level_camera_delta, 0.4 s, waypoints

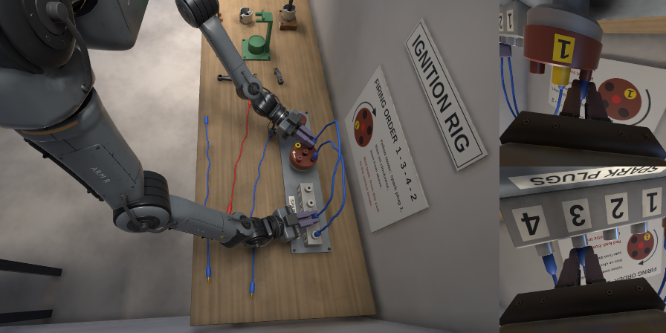R 248 822 223, 94 20 28, -28 0 96, 14. L 260 795 483, 80 20 -57, 58 0 81, 14. Base. Camera 925, 5 90 43, 100 -6 0

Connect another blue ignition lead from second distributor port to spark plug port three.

R500500500500500500514 L500500500500500500514 B500500500
